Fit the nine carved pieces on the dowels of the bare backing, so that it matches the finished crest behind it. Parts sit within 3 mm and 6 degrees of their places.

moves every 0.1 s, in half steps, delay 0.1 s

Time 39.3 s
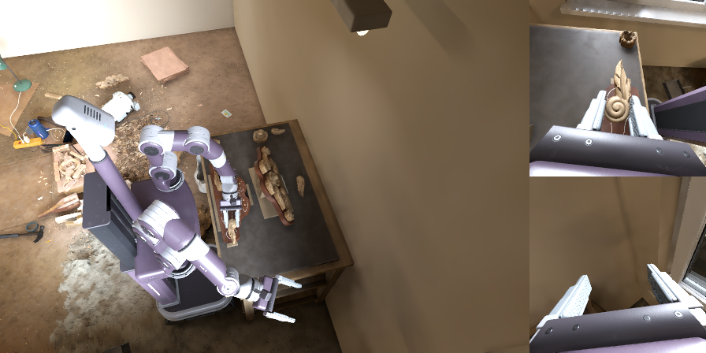C557 R529776311590540482476511404094e430713353 L467854414505571430400501494039e441749451

L459494591501502502500
L467496573
L477498551
L486498532503502500500
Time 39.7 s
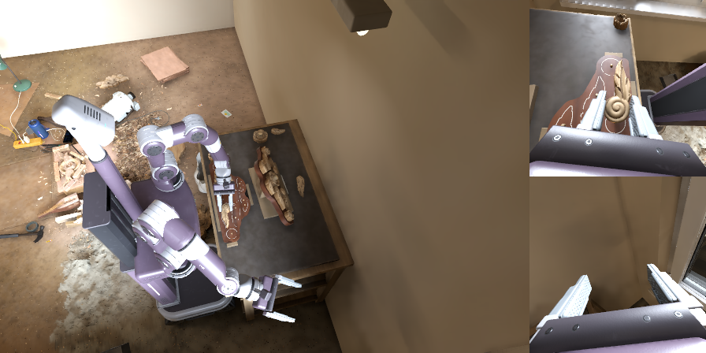C557 R529776311590540482476511404094e430713353 L458853433504571430400500494039e437746465

L493498515
hold
L498500501
hold
hold
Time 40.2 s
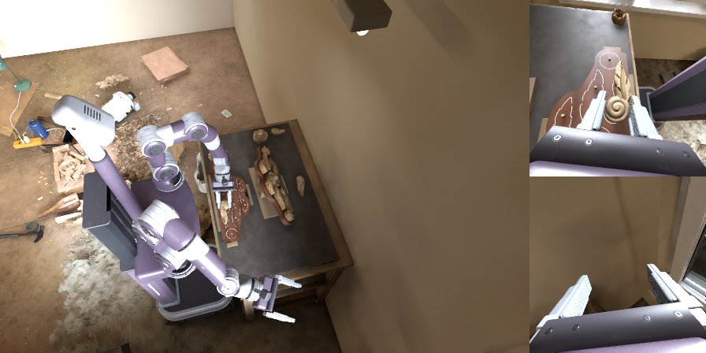C557 R529776311590540482476511404094e430713353 L458853434504572431400500495039e436746466

L500508503
L500516503
L500522503498500501500
L500520503498502501500
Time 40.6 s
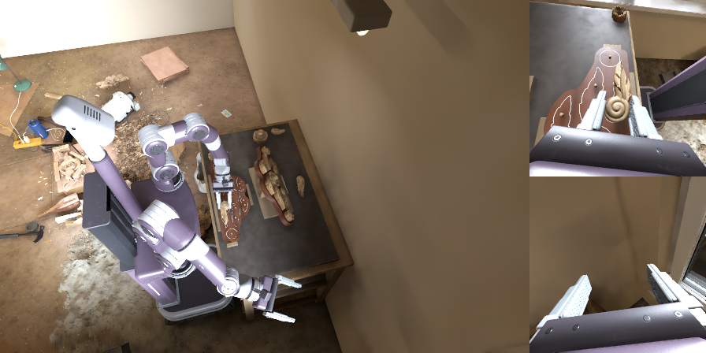C557 R529776311590540482476511404094e430713353 L458855435503572430400500495039e437747467

L500516503
L500508503
hold
L498500501
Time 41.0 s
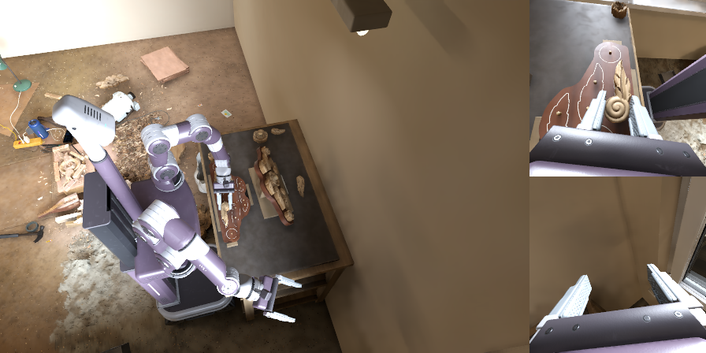C557 R529776311590540482476511404094e430713353 L458858435503571430400499496039e439751468

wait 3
L499500498
L498502497
L498502497
L499502498
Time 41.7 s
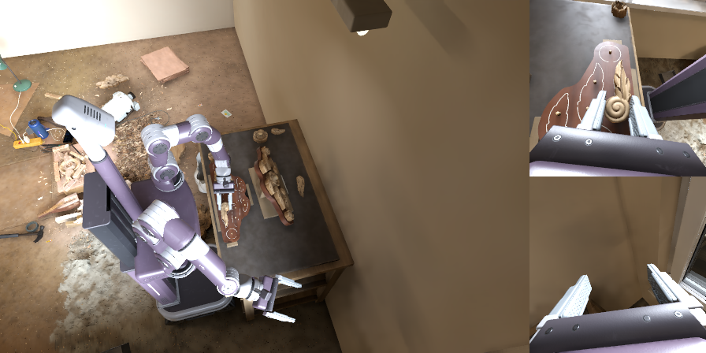C557 R529776311590540482476511404094e430713353 L458859435503571430400499496039e440751468

L499504498
L499504498
L499506498
L498508501
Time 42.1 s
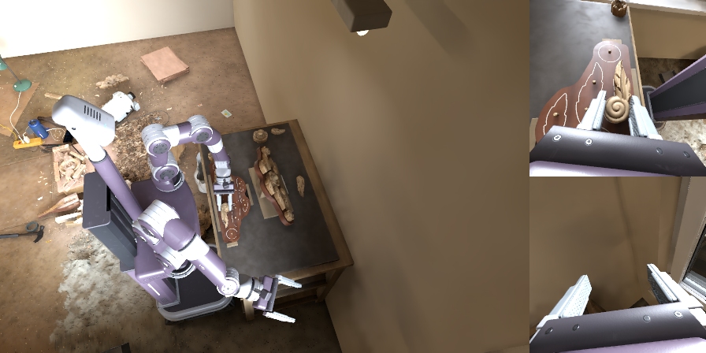C557 R529776311590540482476511404094e430713353 L458860435503571430400500496039e440752468

L498510501
L498510501
L498508501
hold
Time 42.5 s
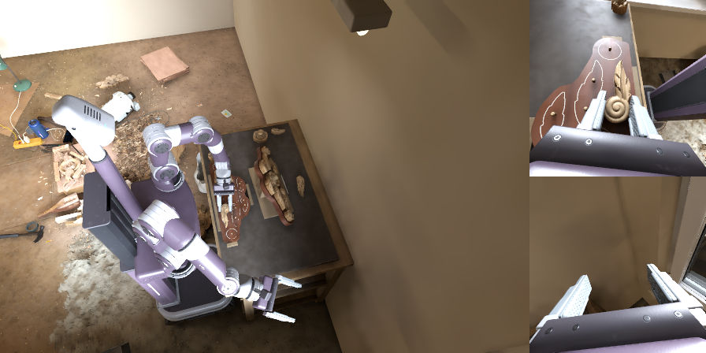C557 R529776311590540482476511404094e430713353 L458862435503571430400500496039e441754469

L498506501502498499500
L500500500
L500500500500500500500
hold
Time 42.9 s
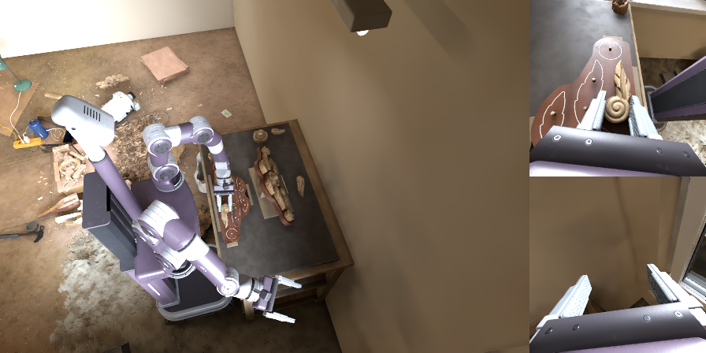C557 R529776311590540482476511404094e430713353 L458862435503571430400500495039e441754468

hold
hold
hold
L498500501502500499510
L498500501502500499509
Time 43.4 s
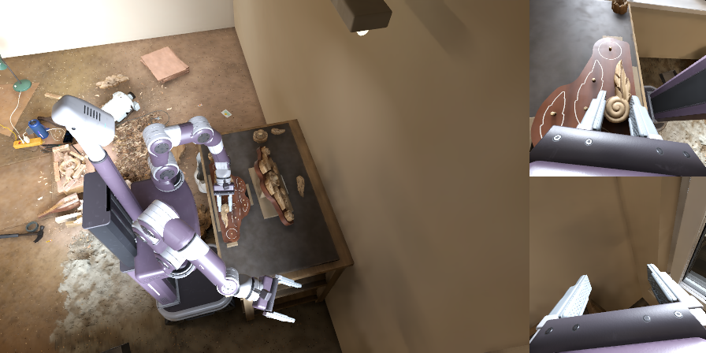C557 R529776311590540482476511404094e430713353 L458862435503571430400500496039e441754468

L499498498500500500500
hold
hold
L498500501
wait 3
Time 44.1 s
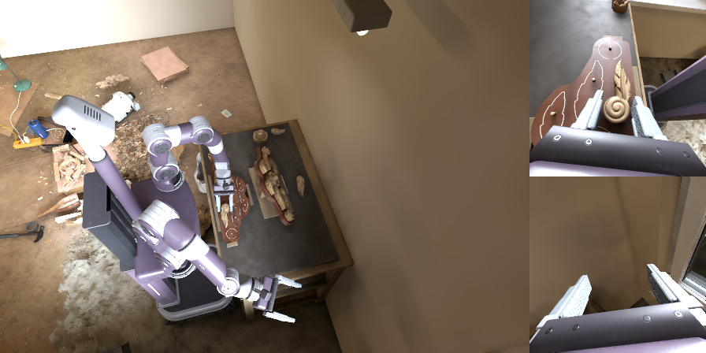C557 R529776311590540482476511404094e430713353 L458862435503571430400500496048e441754468

hold
hold
L499498498
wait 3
L498486501
L498470501
L503446500500498500500
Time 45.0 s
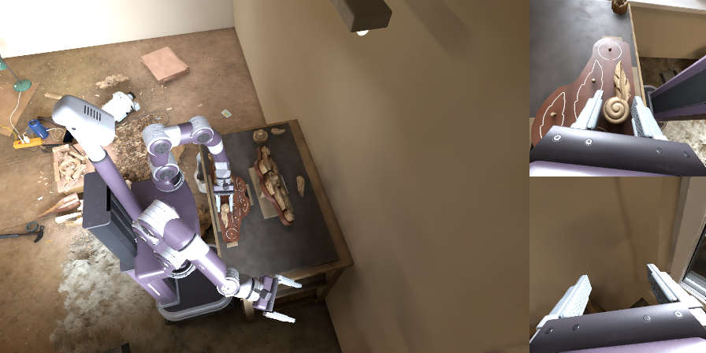C557 R529776311590540482476510404094e430713353 L458861435503571430400500496048e440753468

L512426503500496500500
L535416514497494500500
L561412527497490500540
L577412536497488500540
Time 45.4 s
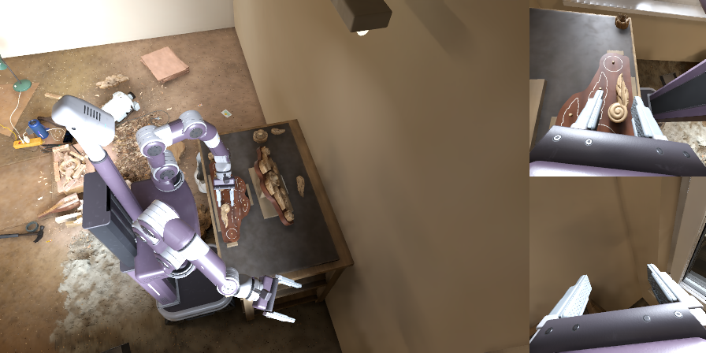C557 R529776311590540482476511404094e430713353 L461847436505571430400500493048e435742466

L583412536494486499526
L586414537494484499500
L586416537496484498500
L587420539496482498500
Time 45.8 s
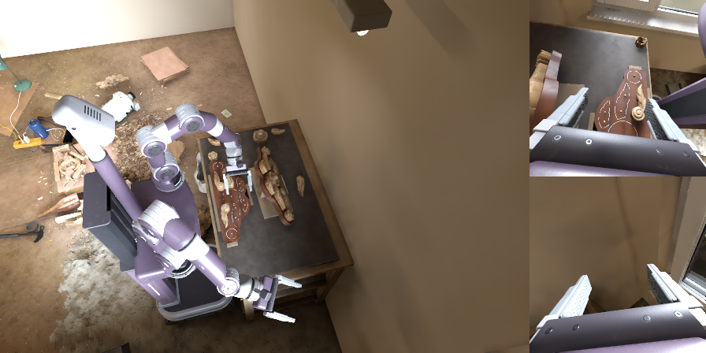C557 R529776311590540482476511404094e430713353 L480827444514570430402500481094e434733466

L592426539495480496500
L600438544495478496500
L605456547493476497500
L612482550493474497500
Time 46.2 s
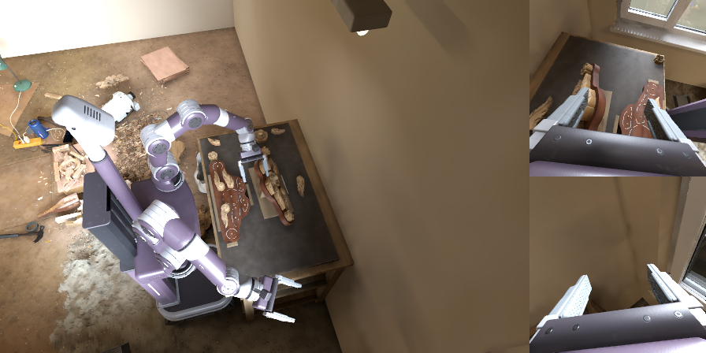C557 R529776311590540482476511404094e430713353 L500813453524568430405501468094e439733469

L615506550495472496500
L612528550495474496500
L604544548496476495500
L603554547496478495500
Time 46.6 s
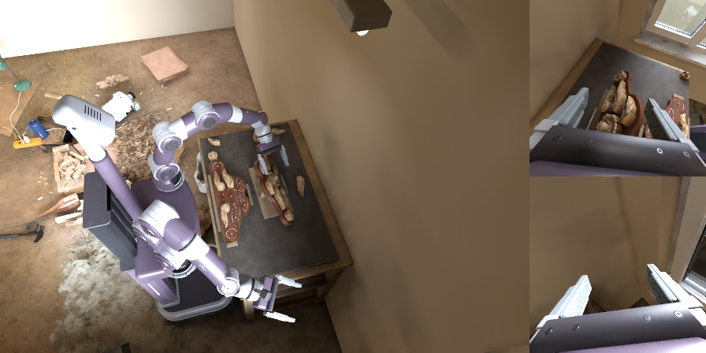C557 R529776311590540482476511404094e430713353 L524816464537565433412500452094e452744476

L599560545496478495500
L592568542498480497500
L580578539498482497500
L556596526498488497500
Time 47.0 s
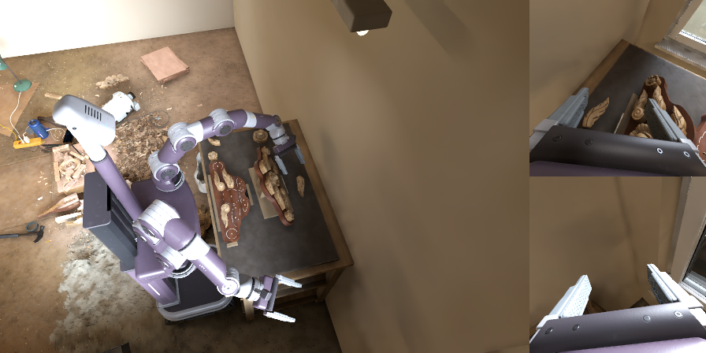C557 R529776311590540482476511404094e430713353 L542827472545563437419499442094e461758481

L531610515499492496500
L512604506500494497500
L501582502
L497558500
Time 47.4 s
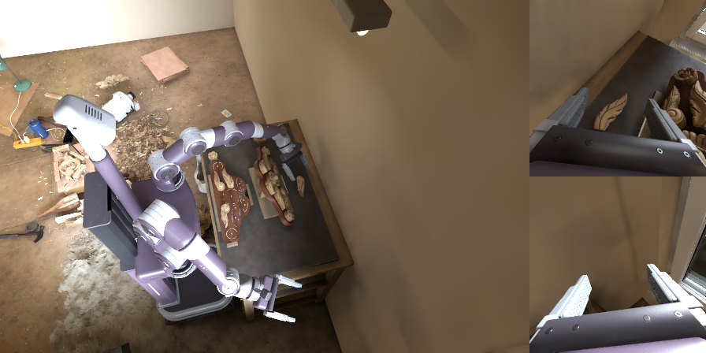C557 R529776311590540482476510404094e430713353 L550850476549562439422499437094e468782484

L497536500
hold
L497504500
hold
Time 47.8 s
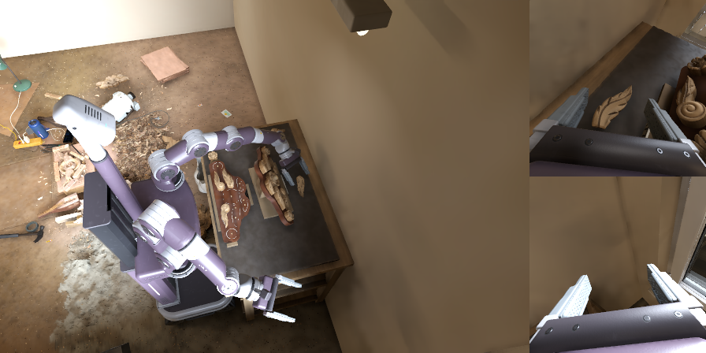C557 R529776311590540482476510404094e430713353 L550856476550561439423500437094e468786484

hold
L505508494
L512518486
L514530482
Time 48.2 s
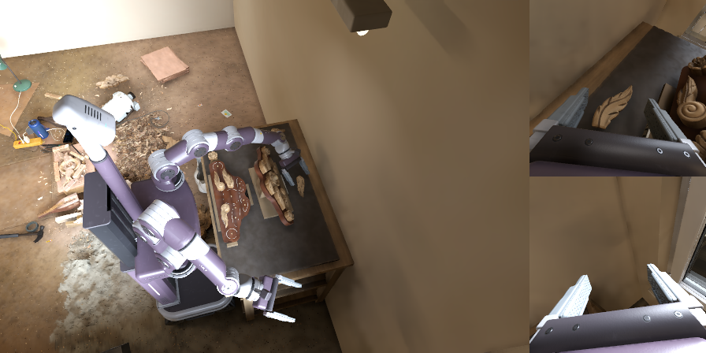C557 R529776311590540482476510404094e430713353 L551858475550562439423500437094e469789483

L513536483
L507536490
L502528496
L497516500
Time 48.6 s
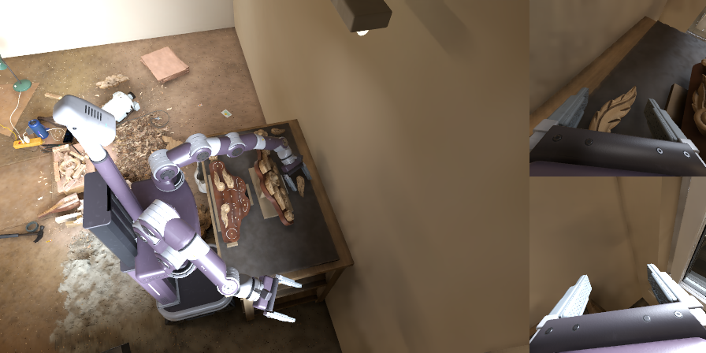C557 R529776311590540482476510404094e430713353 L553865472550562439423500437094e470797482

L497508500
hold
hold
L498498501500502500460
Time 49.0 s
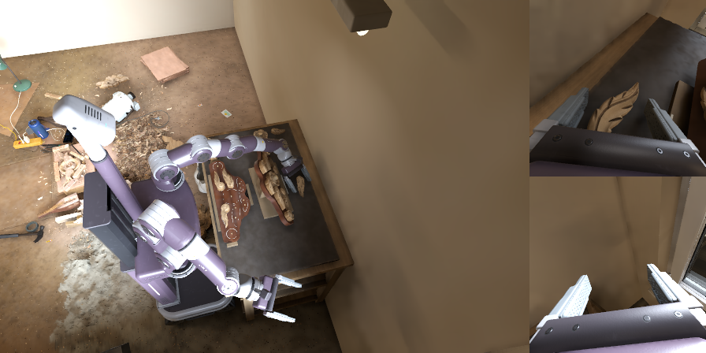C557 R529776311590540482476510404094e430713353 L553867472550562439423500436094e470798482

L498498501500502500460
L497498500500500500460
L496500498500500500460
L499500498500500500490
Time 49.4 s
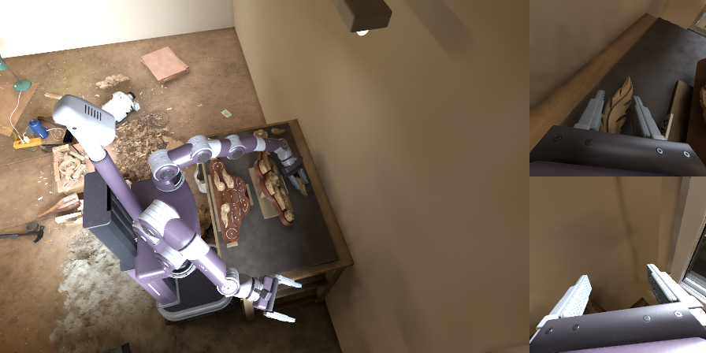C557 R529776311590540482476510404094e430713353 L553867472550562439422500437037e470798482

L499500498500500500490
L499500498500500500490
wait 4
L499500498500500500516
hold
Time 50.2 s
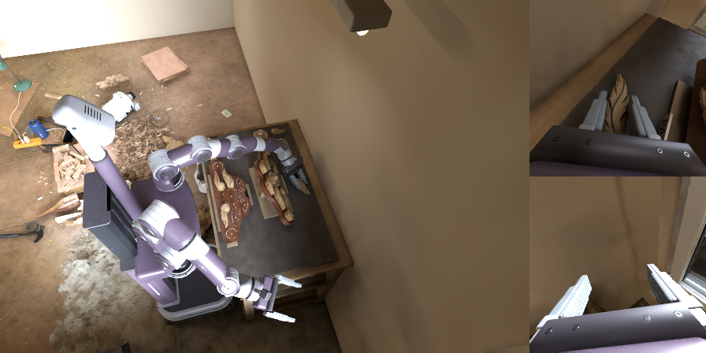C557 R529776311590540482476510404094e430713353 L553867472549562439422500437047e470799482

hold
hold
hold
hold
hold
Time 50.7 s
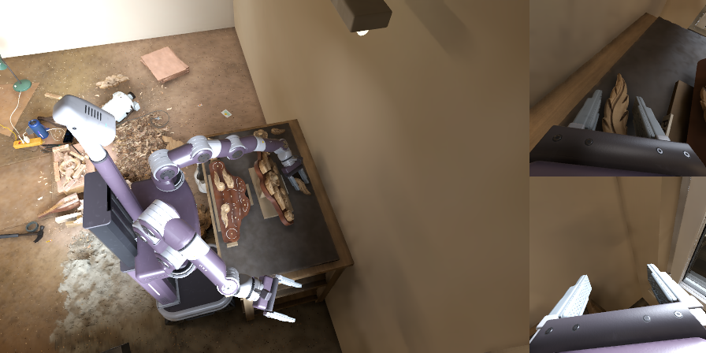C557 R529776311590540482476510404094e430713353 L553867472549562439422500437053e470799482

L498486501
L498470501
L492452506505500504500
L487444512509500506511
L483458517509502506500
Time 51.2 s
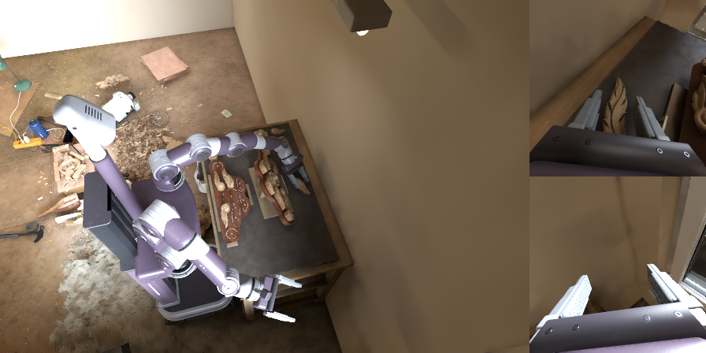C557 R529776311590540482476510404094e430713353 L553862473549563439422500437053e470792482

L483480517
L489494513502500503500
L495498504501500502500
hold
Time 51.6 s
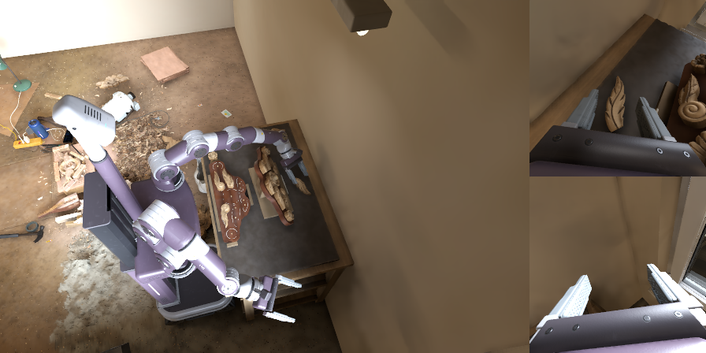C557 R529776311590540482476510404094e430713353 L550857476547567442422500437064e469785483

hold
L497498500
hold
hold
L504506492
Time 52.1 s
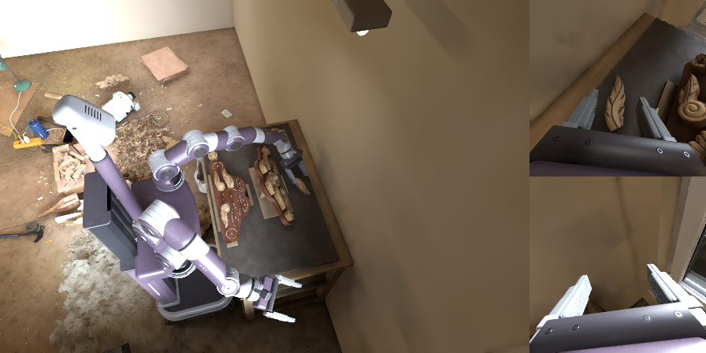C557 R529776311590540482476510404094e430713353 L550857476547567442422500437064e469785483

L511516485
L515530479
L513538481500500500500
L508536487
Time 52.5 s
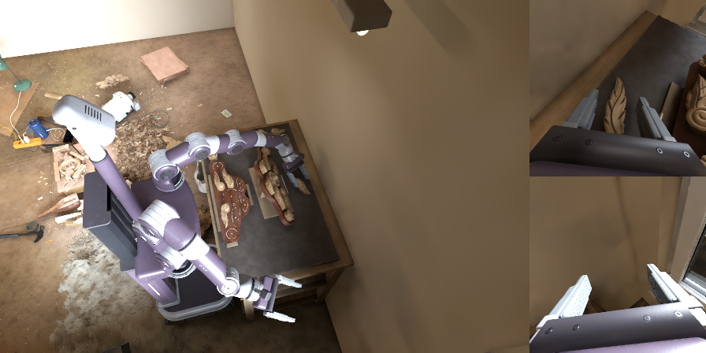C557 R529776311590540482476510404094e430713353 L553863472546567442422500438064e471792481

L501530494
L499518498
L498506501
hold
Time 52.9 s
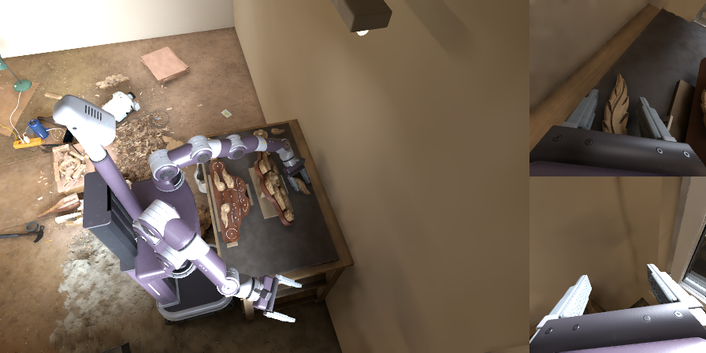C557 R529776311590540482476510404094e430713353 L554867472546567442422500438064e471797481

hold
L499498498500500500460
L499498498500500500460
L497498500500500500460
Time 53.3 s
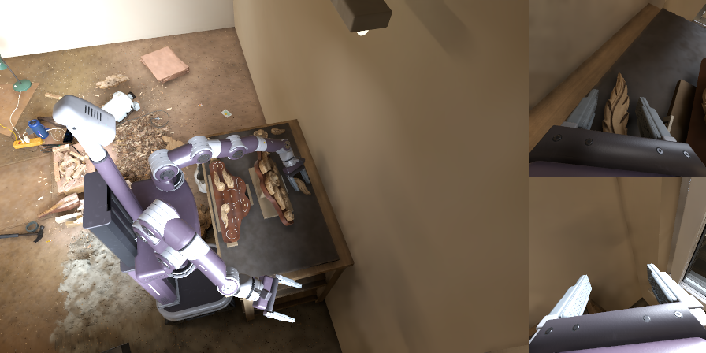C557 R529776311590540482476510404094e430713353 L554867472546567442422500438050e471797481

L497498500500500500463
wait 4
L498486501
L498468501
L497442500
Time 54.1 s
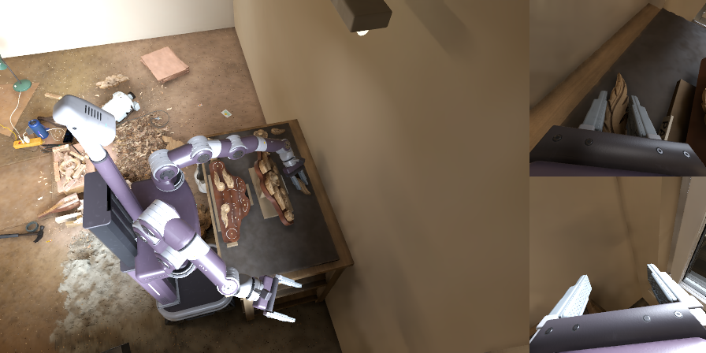C557 R529776311590540482476510404094e430713353 L554866472546567442422500437036e471794481

L493420497
L481398491500504500500
L466388483500510500500
L442392470500514500500
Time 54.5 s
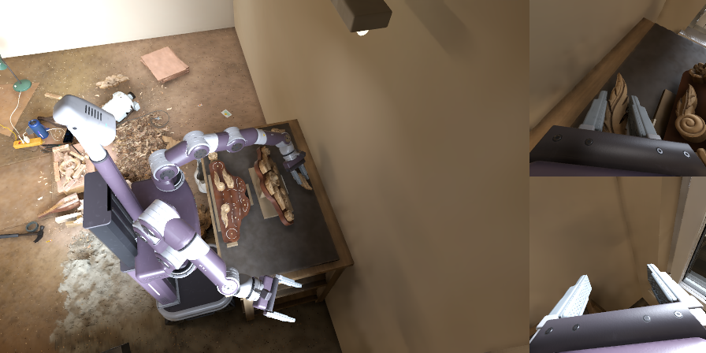C557 R529776311590540482476510404094e430713353 L552848471546567442421501438036e469774480

L422406460500516503500
L410412454500520503500
L406414452500522503500
L405420450498524501500
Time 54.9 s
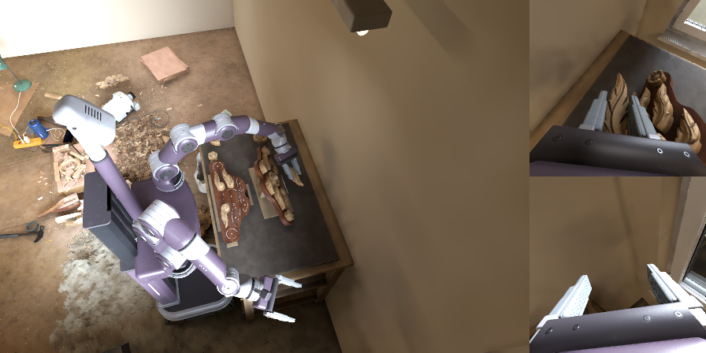C557 R529776311590540482476510404094e430713353 L536829462539567437415501447036e458751475

L401428448498526501500
L393444447500528503500
L385462442500532503500
L384490441500532503500
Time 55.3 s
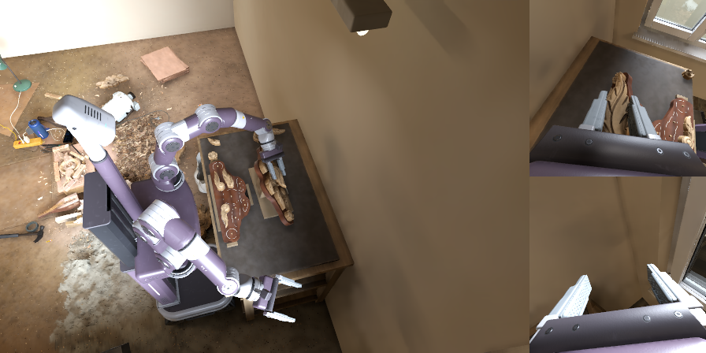C557 R529776311590540482476510404094e430713353 L518817453530567432408501460036e449739470

L384518441500532503500
L387542446500530503500
Re500498500 L392558449498526501500e477510482
L397564449498522501500
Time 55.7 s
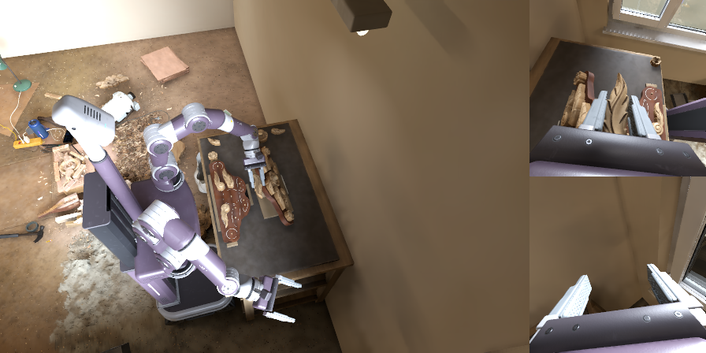C557 R529776311590540482476511404094e430713353 L494819441514567428402500481036e440733465

L398570450500522503500
L415582460500518503500
L437594471501514502500
L464594484500508500500
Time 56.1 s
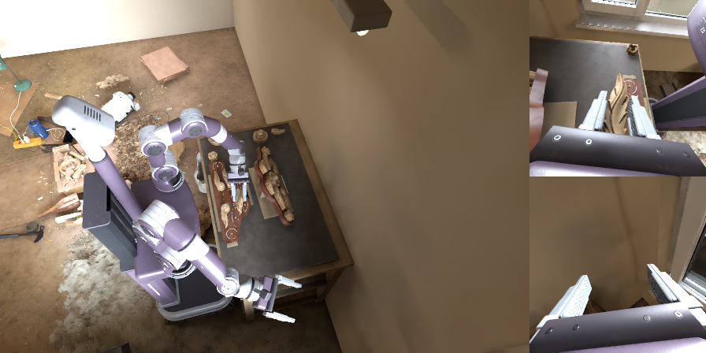C557 R529776311590540482476511404094e430713353 L473837430502567425400499496036e440741463

L488580497
L497558502
L498534501
L498514501
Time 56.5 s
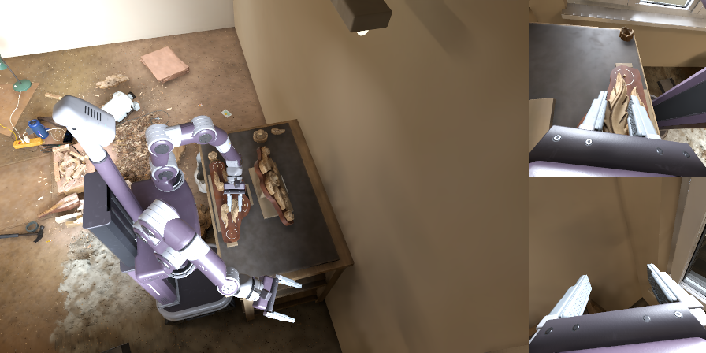C557 R529776311590540482476510404094e430713353 L470852429500566425400499499036e446751464

hold
hold
hold
L498506501
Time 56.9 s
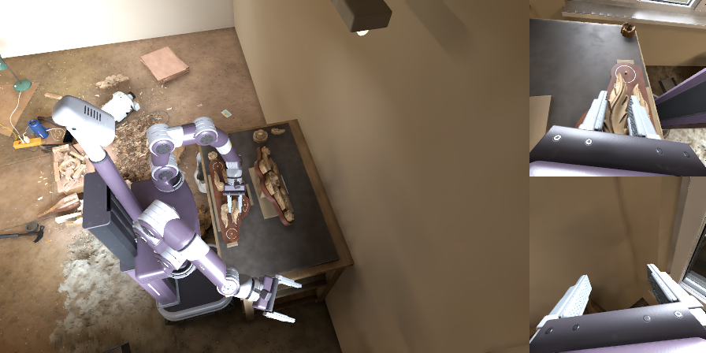C557 R529776311590540482476511404094e430713353 L470853429501567425400499499036e446751464

L500514503
L501518502
L501518502503500500500
L498514501
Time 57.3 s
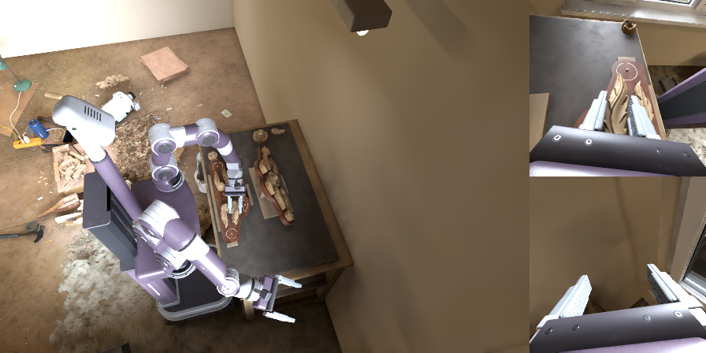C557 R529776311590540482476511404094e430713353 L470857429500567425400499499036e447753465

L498508501
hold
hold
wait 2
L498500501497500500500
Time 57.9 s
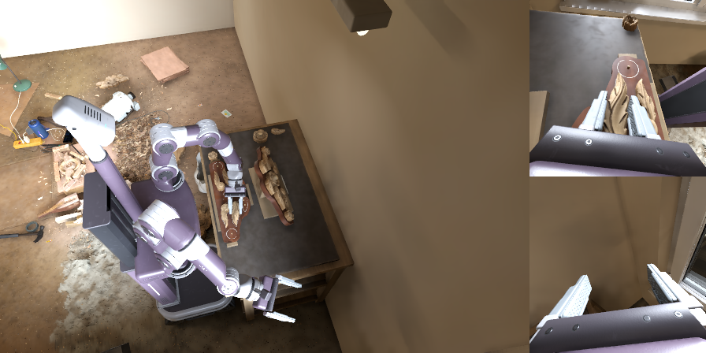C557 R529776311590540482476511404094e430713353 L471858429500568426400499499036e448755465

L497502500
L499504498
L499504498
L498504497
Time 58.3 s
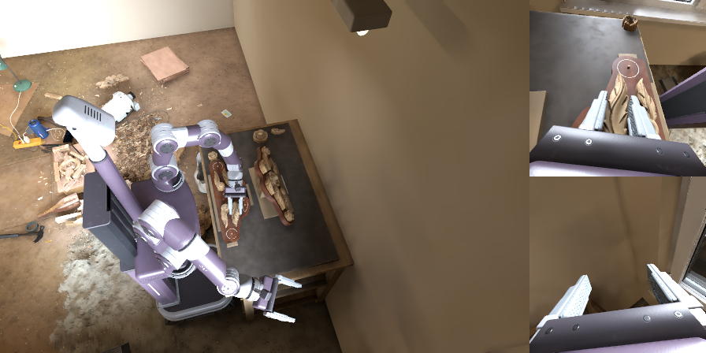C557 R529776311590540482476511404094e430713353 L471859429500567425400499499036e448756465

L496506498
L498508501
L498508501
L498508501
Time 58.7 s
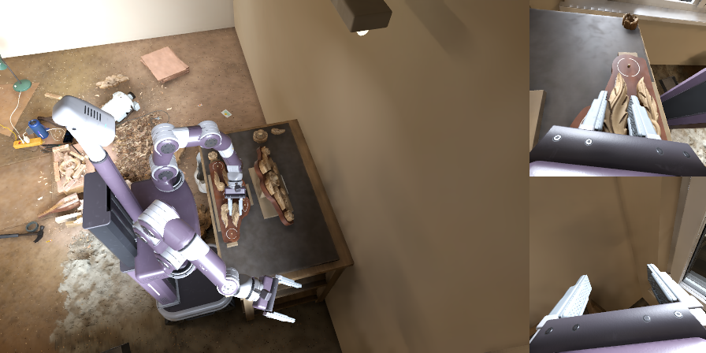C557 R529776311590540482476511404094e430713353 L470861429500567425400499499036e449758466

L498510501
L498508501
L498498501
hold
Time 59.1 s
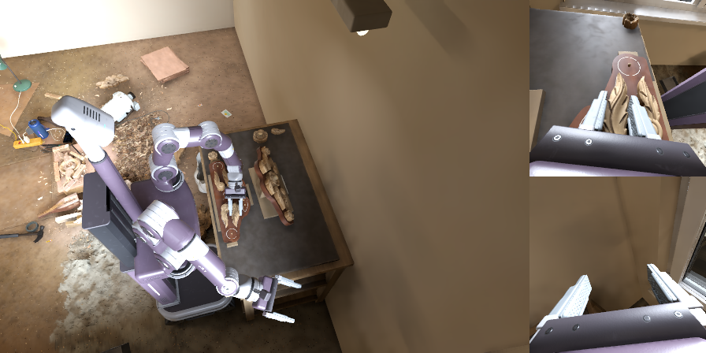C557 R529776311590540482476511404094e430713353 L470861429501566425400499499036e449758466

hold
hold
hold
hold
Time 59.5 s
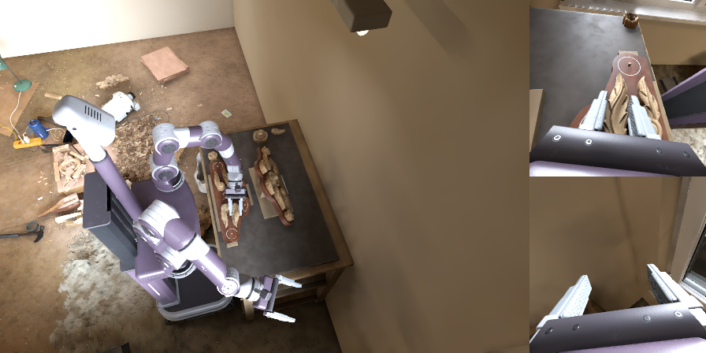C557 R529776311590540482476510404094e430713353 L470861429500567425400499499036e449758466

L500500500500500500510
L500500500500500500506
hold
hold
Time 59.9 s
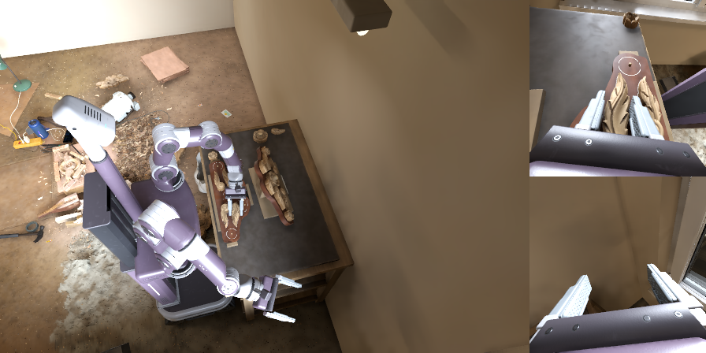C557 R529776311590540482476511404094e430713353 L471862429500567425400499499042e449758466

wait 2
L497486500
L497470500
L498450487499504498500
L497442468499508498500
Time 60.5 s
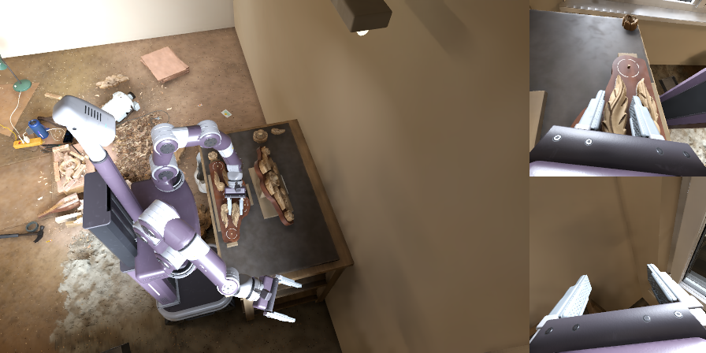C557 R529776311590540482476510404094e430713353 L470858429500567425400499499042e447753464

L499462430497516500500
L499492395497522502533
L498506378496526501500
L497510372494528499500
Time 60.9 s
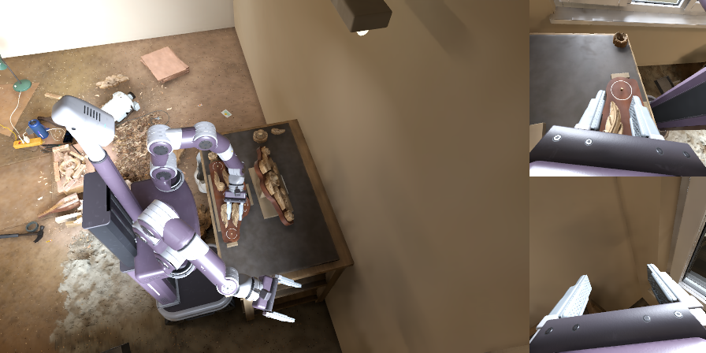C557 R529776311590540482475510404094e430713353 L470852416492566425400499509042e448750456

L496510375494528499500
L495508373493528500500
L497508376493526500500
L497508379494524499500
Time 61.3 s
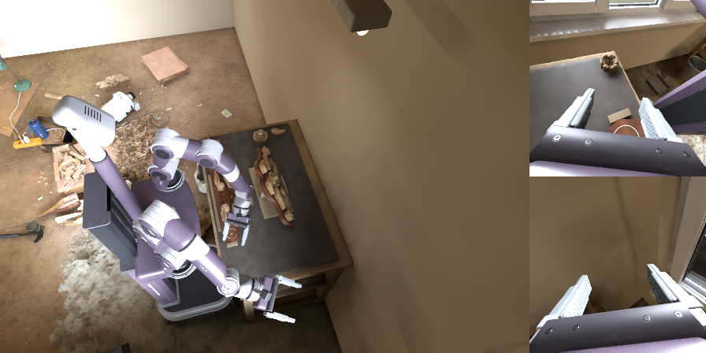C557 R529776311590540482475510404094e430713353 L470854389477564427405499530075e453756438

L497508396497520500500
L496506416497514500500
L498502442
L500500466497502500500
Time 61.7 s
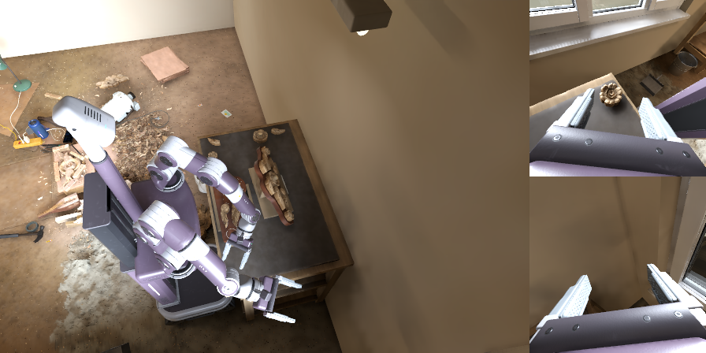C557 R529776310590540482475511404094e430713353 L470856367465563430410499544075e455762424

L499500486
hold
L498500501499500498500
hold
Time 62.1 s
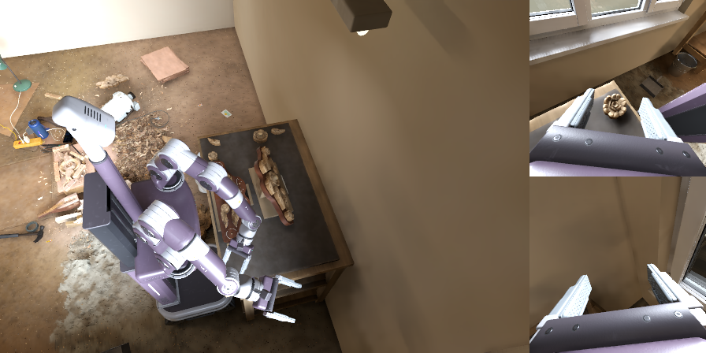C557 R529776311590540482476511404094e430713353 L470856362464562430411500545075e455764421

hold
L495508494
L492518486
L490530483498500501500
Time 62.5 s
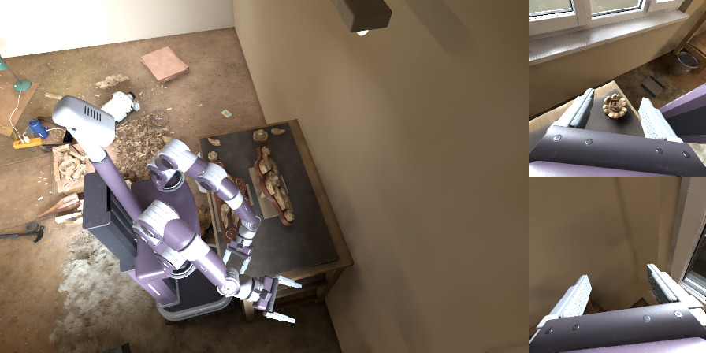C557 R529776311590540482476511404094e430713353 L469857361464562430411500545075e455764421

L491538484
L494536492
L496528498
L497516502
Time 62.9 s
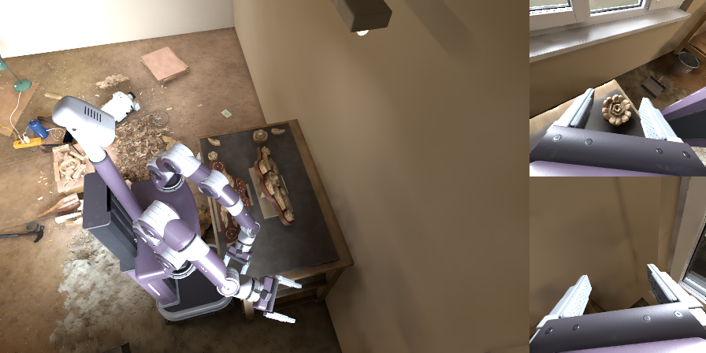C557 R529776311590540482476511404094e430713353 L468865358464561430411500545075e457772418

L498508501
hold
hold
L498498501500500500460
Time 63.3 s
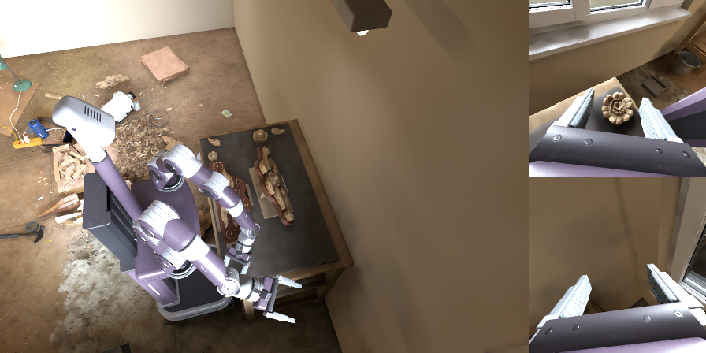C557 R529776311590540482476511404094e430713353 L468867358464561429411500545075e457773418

L498498501500500500460
L498498501500500500460
L497498502500500500460
L497498502500500500490
L498498501500500500490
